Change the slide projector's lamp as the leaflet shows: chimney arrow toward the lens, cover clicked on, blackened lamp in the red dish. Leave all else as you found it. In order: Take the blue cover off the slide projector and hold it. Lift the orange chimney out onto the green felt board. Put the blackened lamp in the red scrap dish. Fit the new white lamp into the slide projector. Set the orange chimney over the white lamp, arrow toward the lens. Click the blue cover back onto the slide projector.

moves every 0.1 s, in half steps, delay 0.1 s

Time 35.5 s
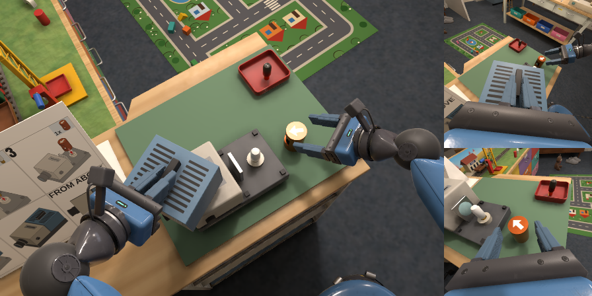C567 R529680333429556542551500586068e604641235 L464638297540557572588500452014e491630199

R479526511
R490514505
R497504501
hold
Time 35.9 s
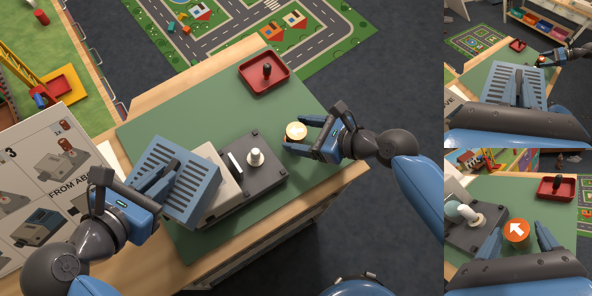C567 R525685336429556542551500586068e601641240 L464638297540557572588500452014e491630199

R500498500500500500468
hold
hold
R501500498
hold
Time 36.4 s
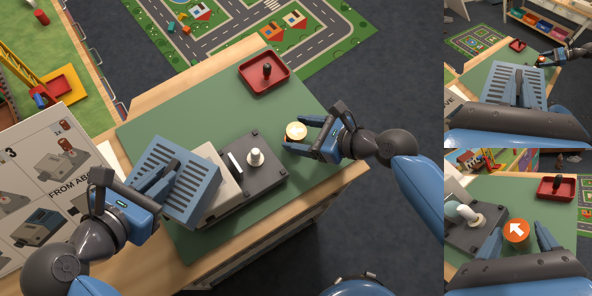C567 R525685336429556542551500586060e601641240 L464638297540557572587500452014e491630199

hold
hold
hold
R499474497
R493448495500496500500
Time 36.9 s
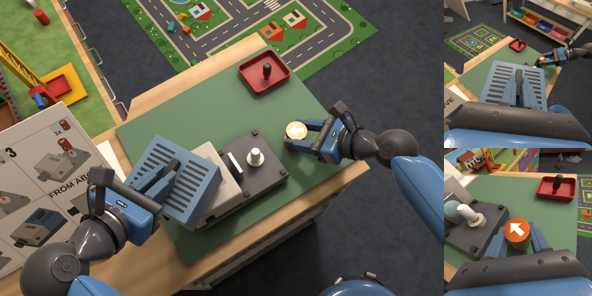C567 R525686336429556543551500586046e601641240 L464638297540557572587500452014e491630199

R474428484500486500500
R457418473500478500500
R448414468499474502500
R445416464499472502500
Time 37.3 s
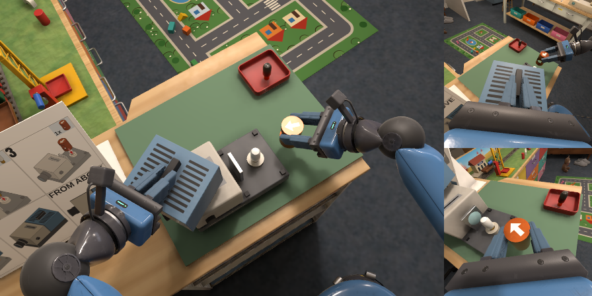C567 R520671333425556536543500590046e601641241 L464638297540557572587500452014e491630199

R446416463500470500500
R446422463500470500500
R448452463499472502500
R452490467499474502500
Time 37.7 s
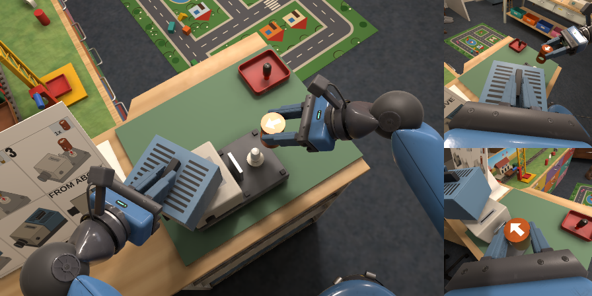C567 R506652324419556517521500598046e595639249 L464638297540557572588500452014e491630199

R471522481500484500500
R488536491500494500500
R499526497
hold
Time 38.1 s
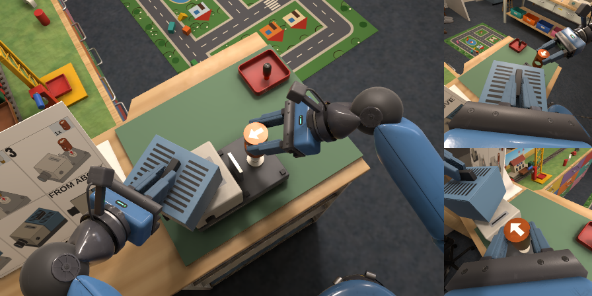C567 R501656320418556509511500599046e593639250 L464638297540557572588500452014e491630199

hold
hold
R500522500
R500546500
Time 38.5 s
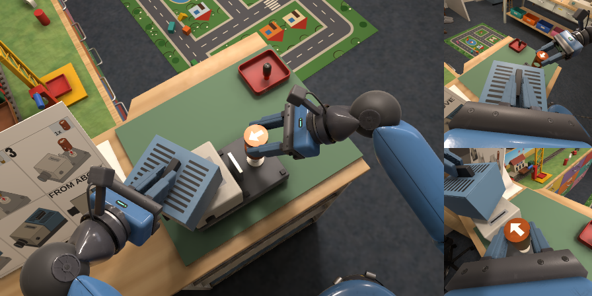C567 R501658320417556509511500599046e594639250 L464638297540557572587500452014e491630199

R500558500503498499500
R503556499
R503544499
R501532498
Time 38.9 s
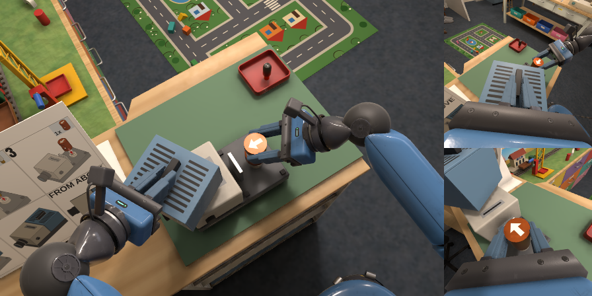C567 R501670320418556508510499600046e594639249 L464638297540557572588500452014e491630199

R500526500
R501522498
R501512498
hold
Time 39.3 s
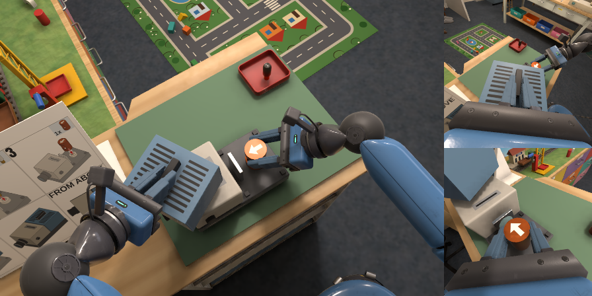C567 R501676320418556509510499600046e594639249 L464638297540557572587500452014e491630199

hold
R500502500499500497512
hold
hold
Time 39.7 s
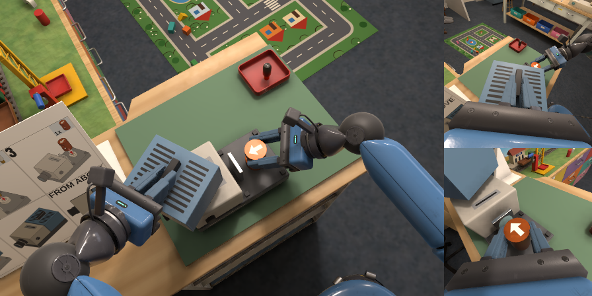C567 R501676320418556509510499600046e594639249 L464638297540557572588500452014e491630199

R503502499500500500500
hold
R500500500
R507490498 L512498507500504500500
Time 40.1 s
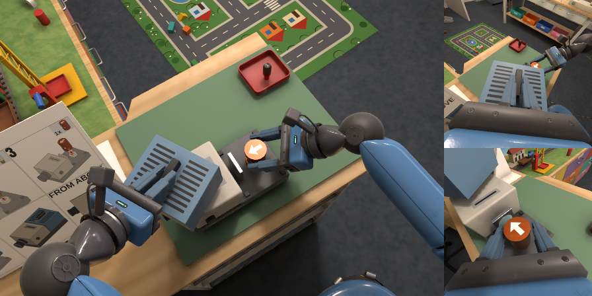C567 R501676320418556509510499600058e594639249 L464638297540557572588500452014e491630199

R523472496 L532498518500512500500
R546460498500500500522 L554496533500522500500
R567456504 L573496544500530500500
R584460510 L584496551500534500500
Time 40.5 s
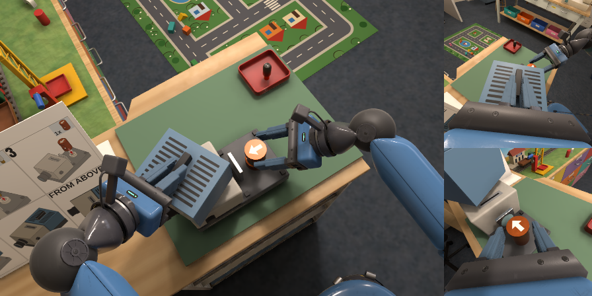C567 R508670320418556509510499599058e598640245 L472638302548558566581500441014e491628205

R591470515499500502500 L587496554500536500500
R592476515 L585496551500536500500
R591480515 L582496550502534501500
R578482514 L566502540503528499500
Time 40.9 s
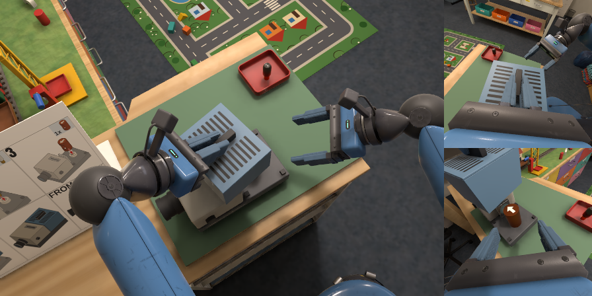C567 R525664322417556509510499599080e601640242 L489638312562558553565500424014e492622214

R558486511 L544514525501518498500
R536492507 L521516512500510500500
L507508503
R502498501
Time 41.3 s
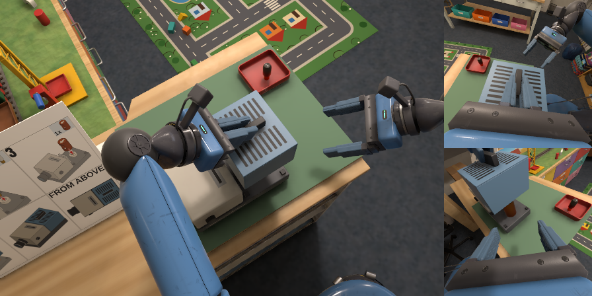C567 R539661325417556509510500599080e602640242 L500640319570557542552500414014e493617222

hold
hold
L500518500
R500500500499500502500 L499540502
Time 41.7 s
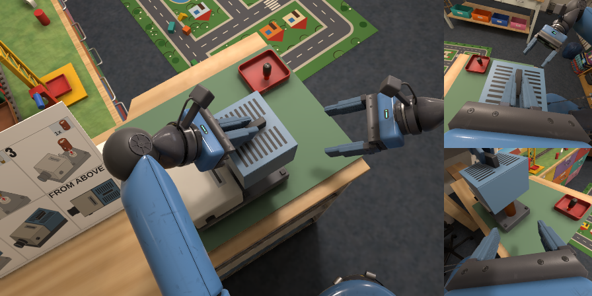C567 R539661325417556509510499599080e602640242 L500641319570557542552500414014e493617222

L498554499
L498558499
L499560497
R501498498 L501556498
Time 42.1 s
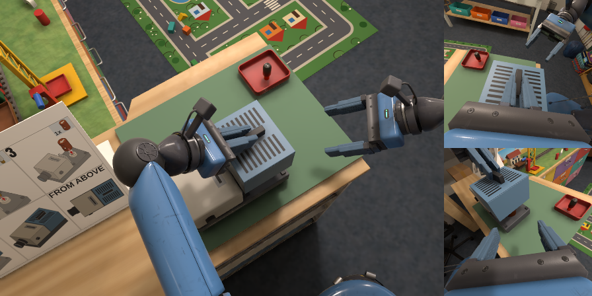C567 R539661325417555508510500599080e602640242 L500651319570557542551500414014e493617222

L500542500
L500528500
L500522500
L500520500
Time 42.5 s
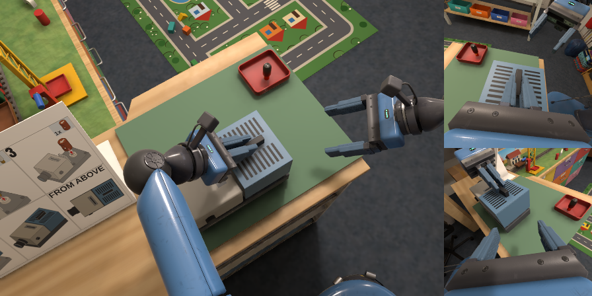C567 R539661325417555508510500599080e602640242 L500662319570557542551500414014e493617223

L500510500
hold
hold
hold
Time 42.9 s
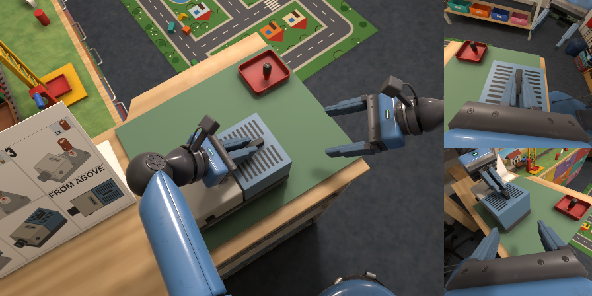C567 R539661324417555509510500599080e602640242 L500663319570557543552501414014e493616223

L501518498
L501526498
L501528498
hold
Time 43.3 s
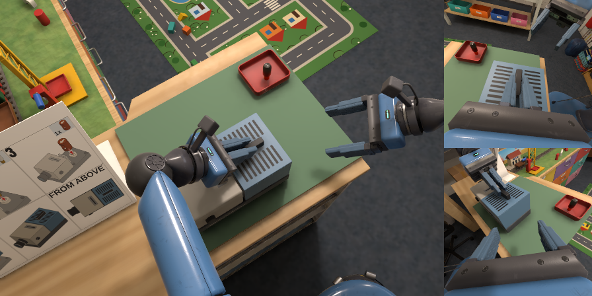C567 R539660324417555509510500599080e602640242 L500663319570557543551501414014e493615224

hold
L500512500
L500498500
L500496500
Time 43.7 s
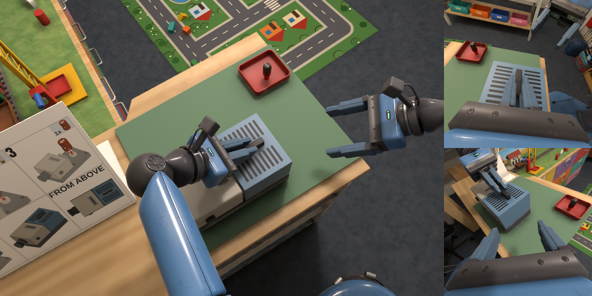C567 R539661324417555509510500599080e602641242 L500663319570557543551501414014e493617223

hold
hold
hold
L500496500500500500520
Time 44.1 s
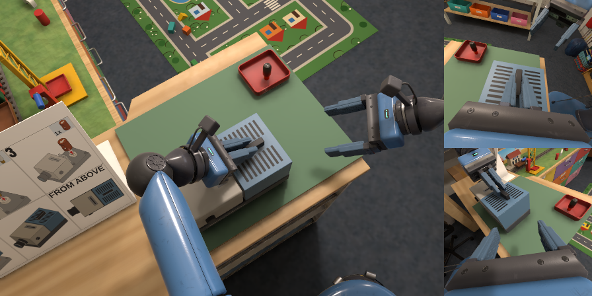C567 R539661325417555508510500599080e602641242 L500663319570557543552500414014e493617223

hold
hold
hold
hold
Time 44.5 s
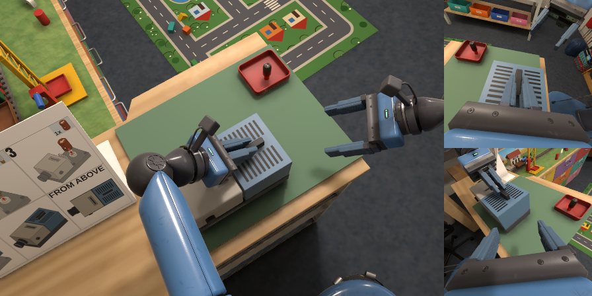C567 R539661325417555508510500599080e602640242 L500663319570557543552500414014e493617223

hold
L499498497
L490484492
L479468488498500499540
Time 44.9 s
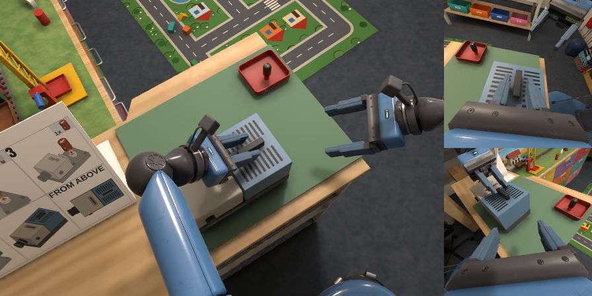C567 R539661325417555508510500599080e602640242 L500663319570557542551500414034e493617223

L465456478498500499540
L456448471500500500540
L449450466500500500532
L448456468500500500500
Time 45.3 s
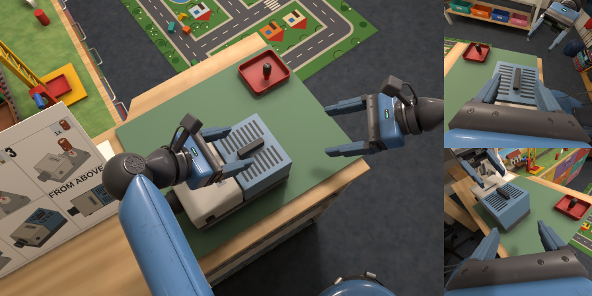C567 R539661325417555508510500599080e602640242 L493653314570557543552500415077e491618220

L459466474
L470476482
L486488491
hold
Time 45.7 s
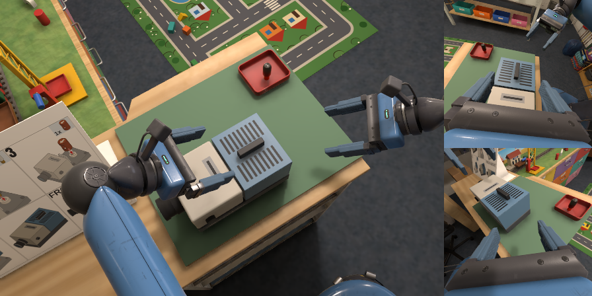C567 R539661325417555508510500599080e602640242 L483646308570557543552500415094e486618217

hold
hold
hold
hold
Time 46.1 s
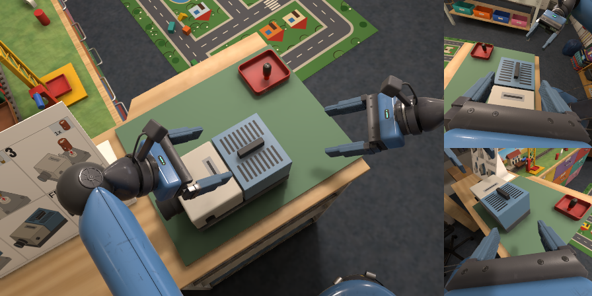C567 R539661325417555508510500599080e602640242 L483646308570557543552500415094e486618217

hold
hold
hold
hold
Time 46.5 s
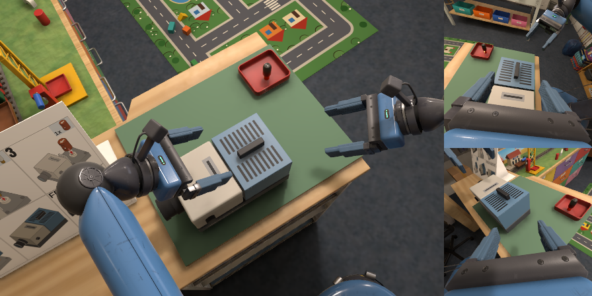C567 R539661325417555508510500599080e602640242 L483646308570557543552500415094e486618217

done
